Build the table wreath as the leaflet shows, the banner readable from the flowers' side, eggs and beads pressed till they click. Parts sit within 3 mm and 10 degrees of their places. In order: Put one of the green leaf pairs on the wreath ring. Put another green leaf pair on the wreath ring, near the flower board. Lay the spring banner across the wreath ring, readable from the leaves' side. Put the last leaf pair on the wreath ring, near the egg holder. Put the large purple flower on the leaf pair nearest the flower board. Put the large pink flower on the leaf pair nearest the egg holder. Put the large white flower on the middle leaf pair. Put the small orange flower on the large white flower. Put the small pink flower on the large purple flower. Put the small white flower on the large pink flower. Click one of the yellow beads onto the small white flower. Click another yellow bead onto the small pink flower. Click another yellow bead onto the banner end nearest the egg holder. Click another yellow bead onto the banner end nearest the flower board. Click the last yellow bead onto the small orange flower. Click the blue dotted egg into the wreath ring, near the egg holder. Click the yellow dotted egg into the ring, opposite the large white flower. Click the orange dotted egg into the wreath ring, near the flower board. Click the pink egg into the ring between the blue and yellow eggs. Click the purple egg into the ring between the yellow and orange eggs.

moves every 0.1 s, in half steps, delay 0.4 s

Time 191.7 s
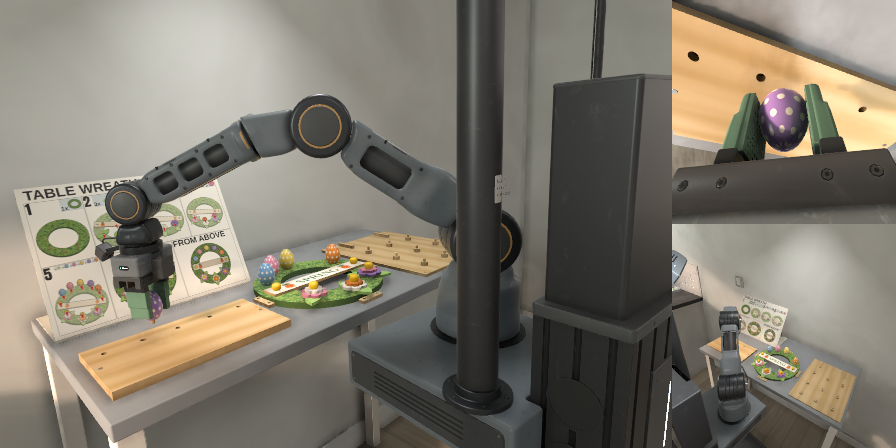C512 R419570443500600501526499597036e499493439

R557480586500496500500
R555480585501496499500
R555482585501496499500
R557484586
R557488586500496500500
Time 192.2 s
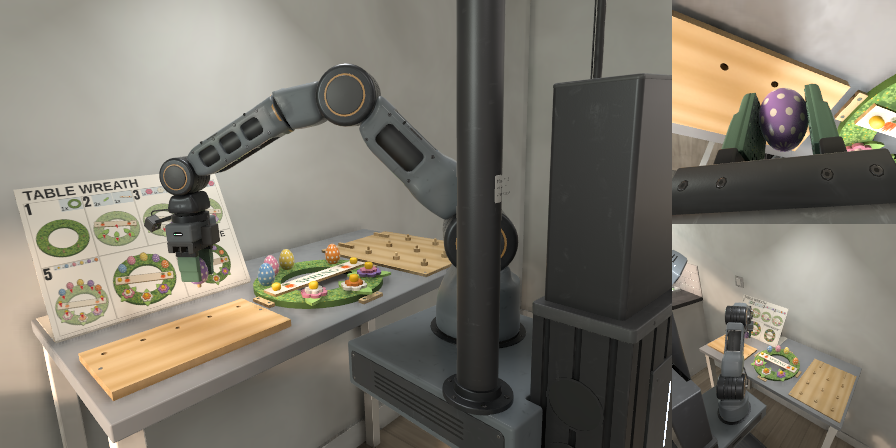C512 R434562465500600500522500598036e511482448

R557490586
R557494586501496499500
R557496586501496499500
R558500587
R557506586501496501500
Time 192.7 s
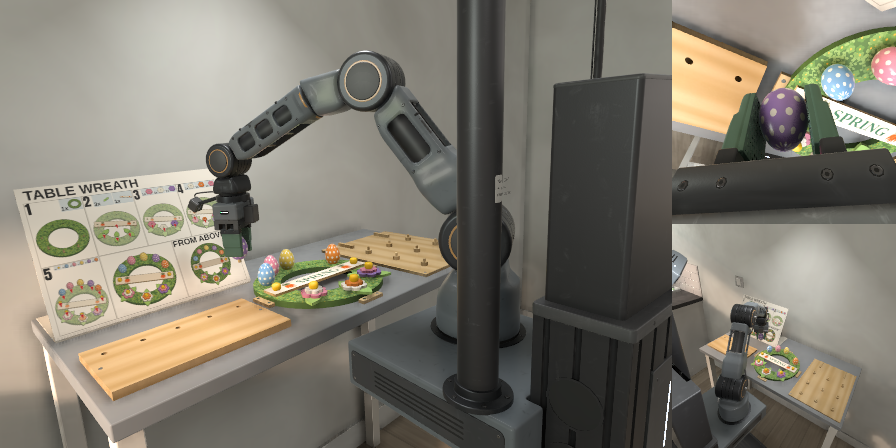C512 R450558488500600500518500598036e520477455

R557514586
R555522585501496499500
R552530582501496499500
R549544576
R543556565500498500500
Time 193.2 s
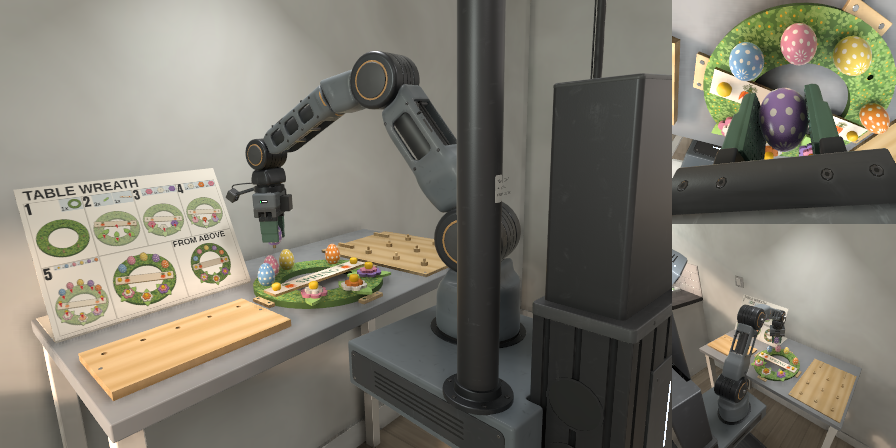C512 R465558512500600500515500599036e526477463

R530558544
R516550524
R507530510
hold
hold
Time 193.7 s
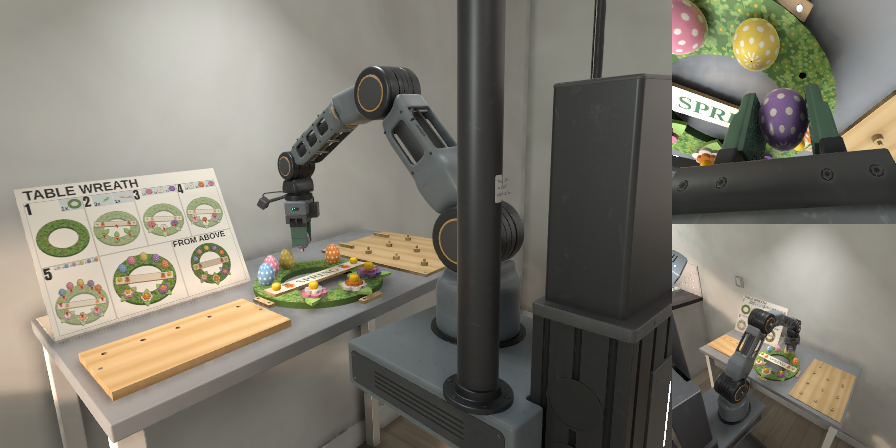C512 R479568533500600500512500599036e528482474

hold
R499500499500498500500
hold
R501504499500500500500
R501508499500502500500
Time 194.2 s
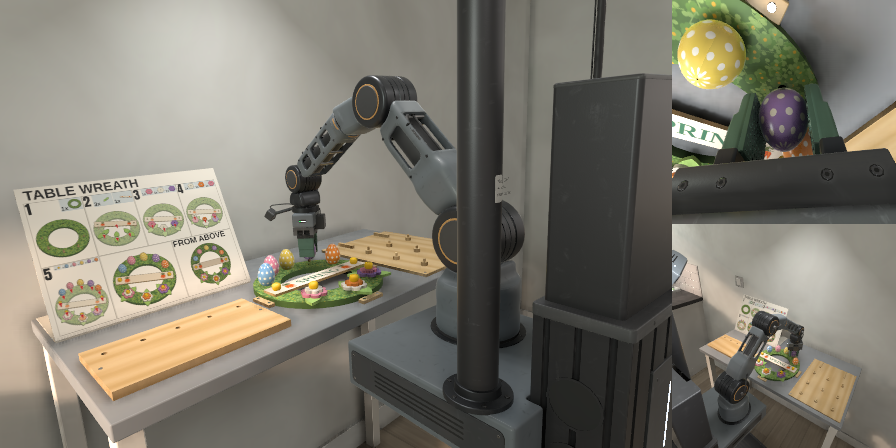C512 R481575536500600500512500599036e527485478

R500518500
R500526500
R500526500
R500522500
R501522501
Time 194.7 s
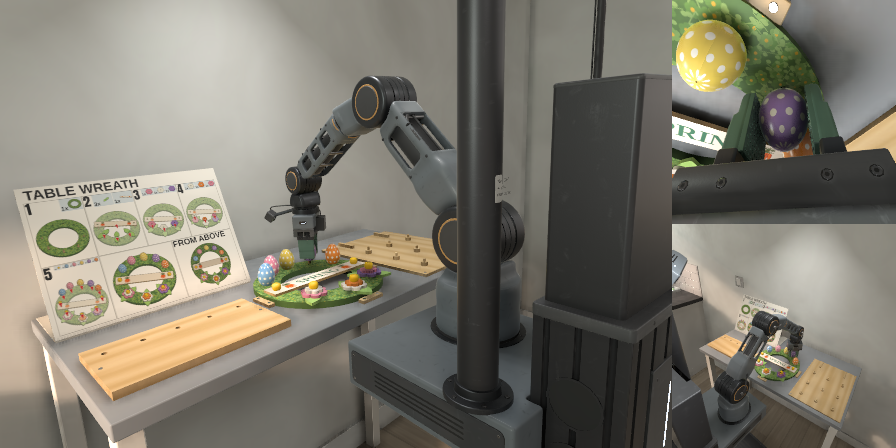C512 R481576536500600500512500599036e527485478

hold
hold
R501510501
R500500500
R500496500
hold
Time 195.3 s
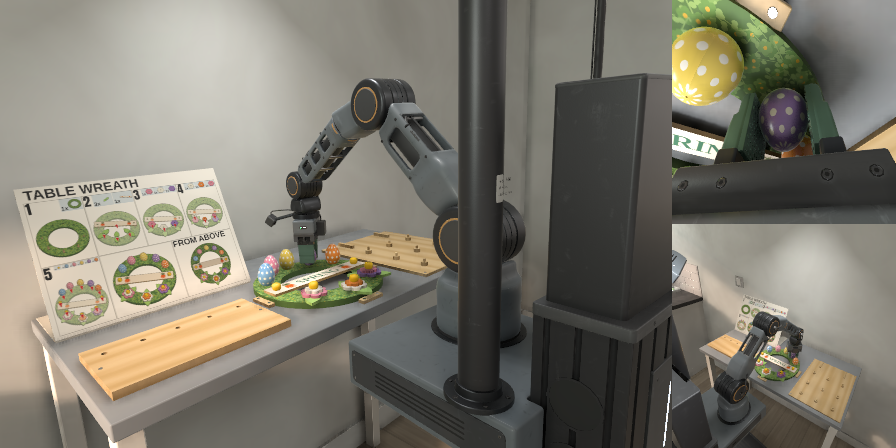C512 R481579536500600501512499599036e526486479

hold
R501498501500500500512
hold
hold
hold
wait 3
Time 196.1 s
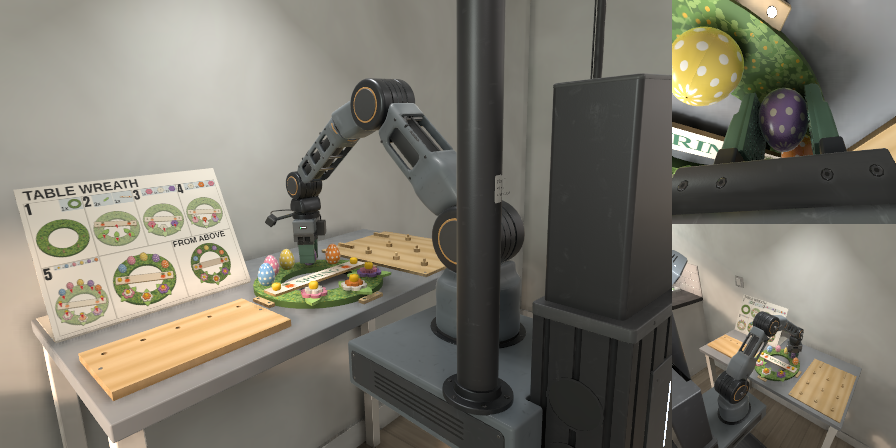C512 R481579536500600500512500599036e526486479

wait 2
R500472500
R503442500
R523430505500506500500
R547434514500512500540
R571448523500518500540
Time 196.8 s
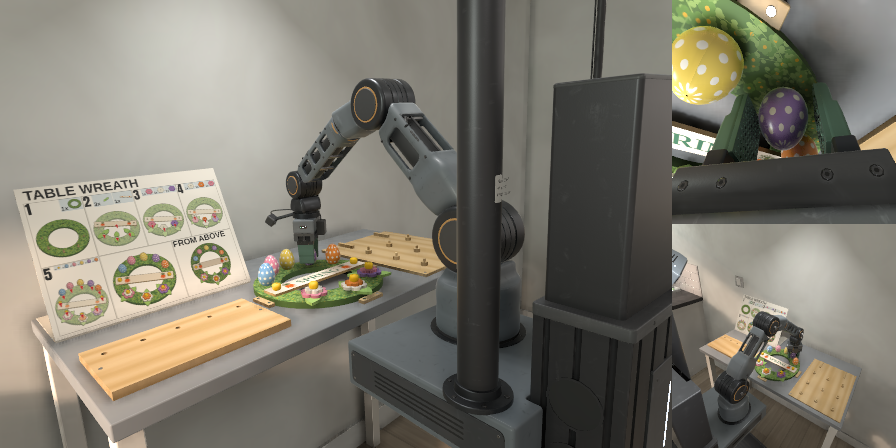C512 R481578536500600500512500599048e526486479

R587464527500522500540
R593474530499524499540
R594476531499524499540
R596478529500522500535
R597480528500522500500
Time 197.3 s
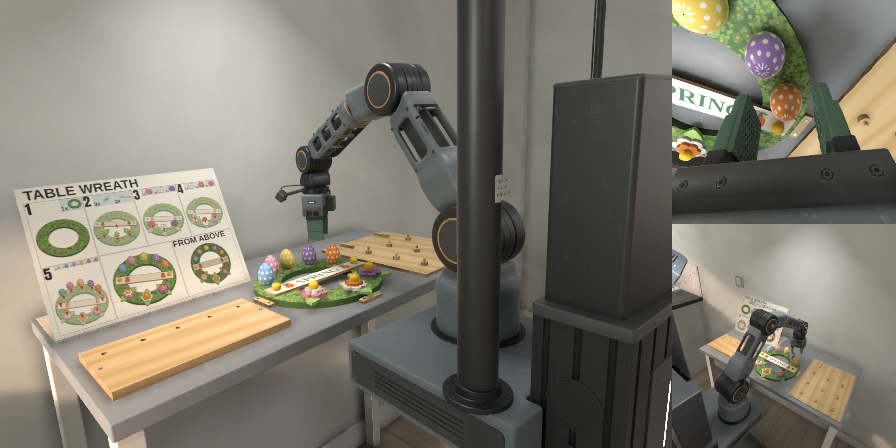C512 R491562539500600501520499598048e534479474

R597480531501524499500
R597482531500524497500
R596482529499524499500
R596482529500524500500
R597484531500522500500
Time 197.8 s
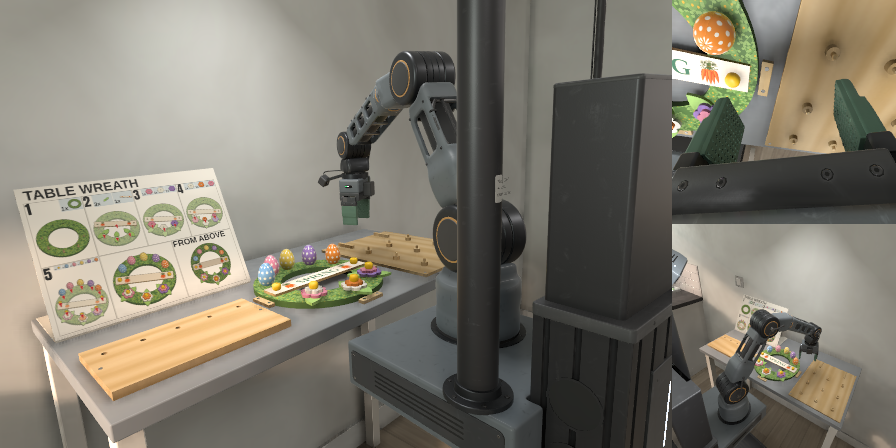C512 R516556546500600500540500591086e545475474

R596486529501522499500
R580490526501520499500
R560494518499516499500
R533498509
R510500504
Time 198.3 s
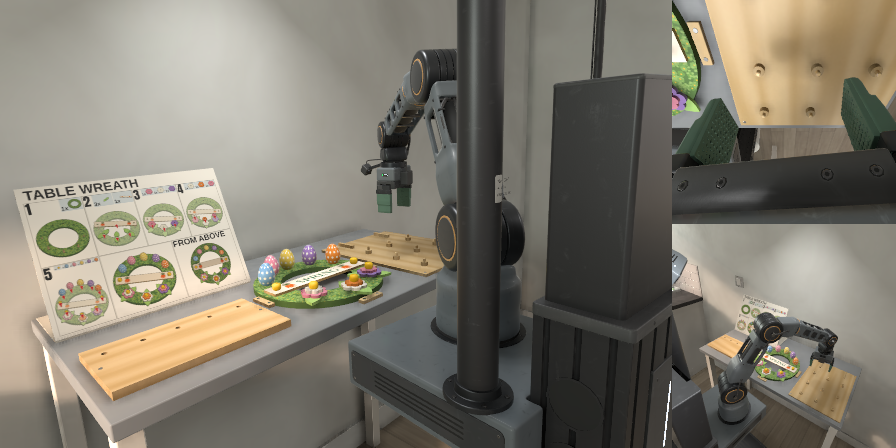C512 R543551555500600500560500580094e554475476

hold
hold
R500500500
hold
hold
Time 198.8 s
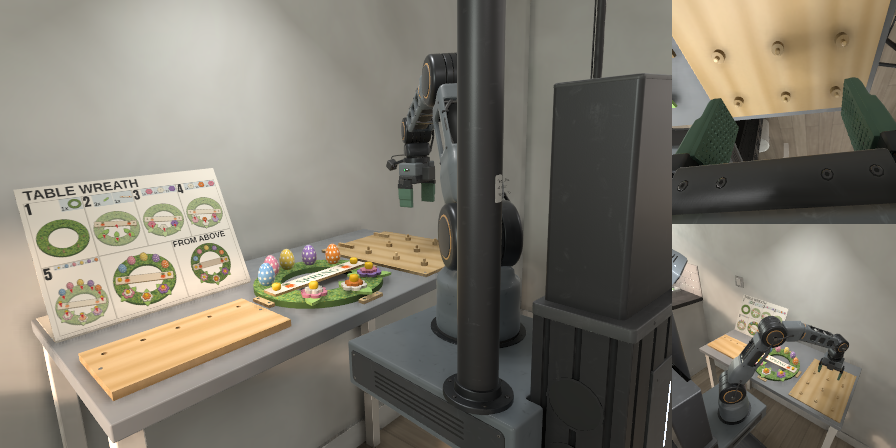C512 R556550559500600499569500573094e559476478

hold
hold
hold
hold
hold
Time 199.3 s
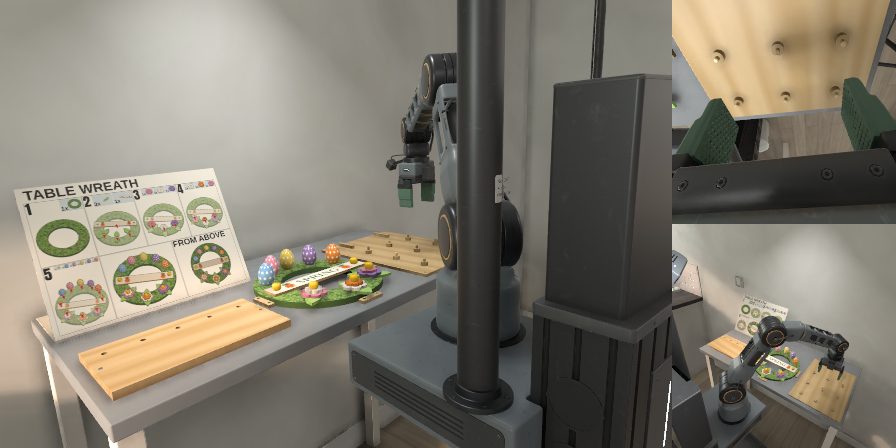C512 R556550559501600499569500573094e558476478

hold
hold
hold
hold
hold
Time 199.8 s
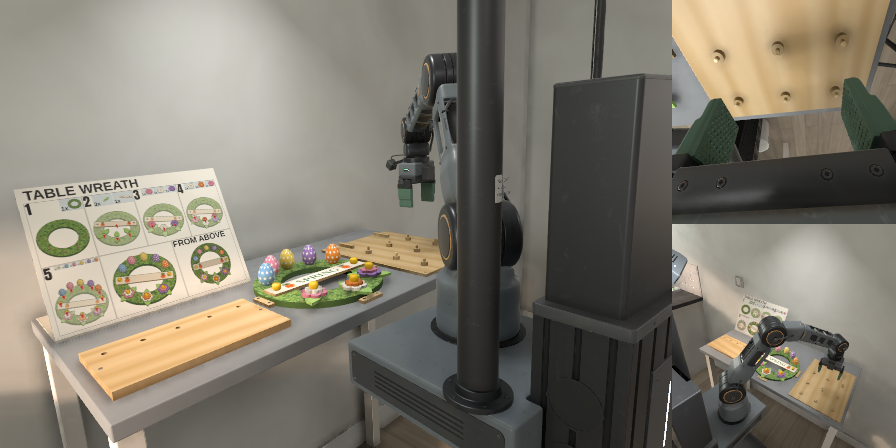C512 R556550559501600499568500573094e558476478

done
